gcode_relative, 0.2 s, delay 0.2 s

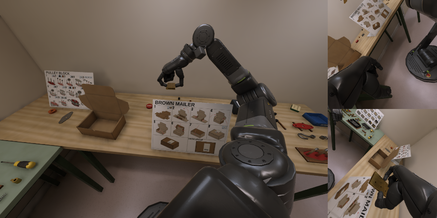R 383 -360 361, -1 -1 -100, 71 71 -1, 22, tips 17 21 107, 17 71 108, 7 45 63, -10 43 56, -22 42 51. L 282 296 122, -1 0 -100, -18 98 0, 40, tips 15 -9 124, 15 -85 125, 7 -43 74, -10 -40 66, -21 -39 59. Base. Head -39 41. Camera 58 -52 618, 58 -48 -66, -63 -77 0

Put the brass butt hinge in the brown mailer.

T1 G91 G1 X0.9 Y0.0 Z-0.2 A0.0 B0.0 C0.0 S6.5
T2 G91 G1 X0.7 Y0.0 Z-0.2 A0.0 B0.0 C0.0 S40.0
M100 (base) 14.1 20.0 0.0
